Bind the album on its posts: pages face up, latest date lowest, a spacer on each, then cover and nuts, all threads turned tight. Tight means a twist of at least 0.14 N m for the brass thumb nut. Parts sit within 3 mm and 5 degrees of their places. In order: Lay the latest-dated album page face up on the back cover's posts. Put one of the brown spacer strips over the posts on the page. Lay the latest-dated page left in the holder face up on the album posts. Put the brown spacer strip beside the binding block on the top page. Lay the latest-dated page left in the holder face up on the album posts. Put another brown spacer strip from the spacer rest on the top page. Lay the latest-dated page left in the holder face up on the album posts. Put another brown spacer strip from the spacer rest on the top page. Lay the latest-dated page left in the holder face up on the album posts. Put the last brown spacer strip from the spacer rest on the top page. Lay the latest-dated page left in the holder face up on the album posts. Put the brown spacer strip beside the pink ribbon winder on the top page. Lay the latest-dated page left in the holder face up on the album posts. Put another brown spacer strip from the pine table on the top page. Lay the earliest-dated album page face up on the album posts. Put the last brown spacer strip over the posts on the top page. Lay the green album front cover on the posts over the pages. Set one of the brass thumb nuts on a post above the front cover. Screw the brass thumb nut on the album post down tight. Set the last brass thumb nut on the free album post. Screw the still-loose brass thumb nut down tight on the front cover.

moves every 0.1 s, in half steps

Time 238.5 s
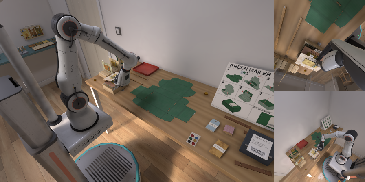C538 R447659502432533566514594468000t522560675i524576678m509564589r485561579l469560572e422538416

R496510500
R498508500
R498506500
R498504500t506526490
hold
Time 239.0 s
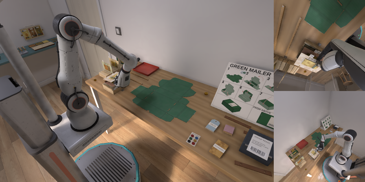C538 R447661502432532566514594468000t522560675i524576678m509564589r485561579l469560572e423538417

hold
hold
R496496502498498496500
R495494505
R494496503498498496500
hold
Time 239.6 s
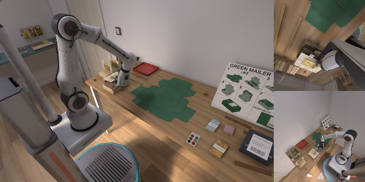C538 R446661502432535565516593467000t522560675i524576678m509564589r485561579l469560572e422538417

R498502498
R500502498
R500502500
R500502502
hold
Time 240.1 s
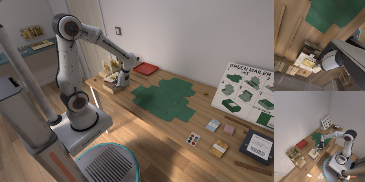C538 R447662502432535564516593467000t522560675i524576678m509564589r485561579l469560572e423538417

R496500502
R496500502
R496502502
R498502500
hold
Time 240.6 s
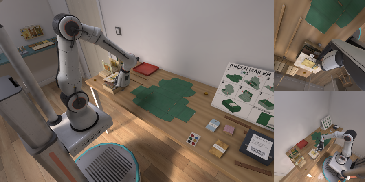C538 R446662503432535565516593467000t522560675i524576678m509564589r485561579l469560572e423538418

R500500498
hold
R498500500
hold
hold
